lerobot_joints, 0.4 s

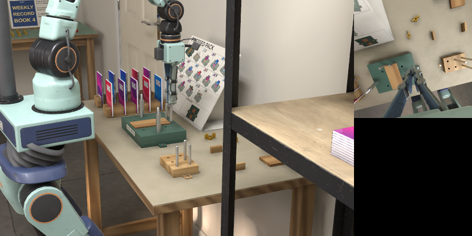R joints -19 15 -18 124 6 43 4, 410 11 159, -1 -1 -100, -13 -99 1, 6. Torso joints 361. Camera -421 -1491 662, 47 82 -32, 87 -49 0
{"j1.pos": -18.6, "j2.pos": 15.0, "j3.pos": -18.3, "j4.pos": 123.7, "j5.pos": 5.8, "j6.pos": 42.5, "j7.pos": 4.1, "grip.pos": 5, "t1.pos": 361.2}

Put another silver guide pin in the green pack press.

{"j1.pos": -28.2, "j2.pos": 18.5, "j3.pos": -14.0, "j4.pos": 118.1, "j5.pos": 5.9, "j6.pos": 44.2, "j7.pos": 18.1, "grip.pos": 0, "t1.pos": 361.2}
